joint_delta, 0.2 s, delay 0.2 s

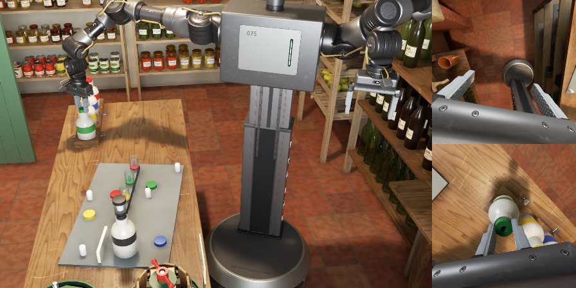R joints 74 107 -115 75 -51 14 75, 101 -789 171, 0 -1 -100, -24 -97 1, 30. L joints -31 137 47 120 -72 36 156, 429 349 502, 0 0 -100, 0 -100 0, 110. Torso joints 888. Base. Camera 1708 202 1187, -81 -20 -55, -24 97 1

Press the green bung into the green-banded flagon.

R492507520515483492502516 L502499499498498502496500 T499 B500500500
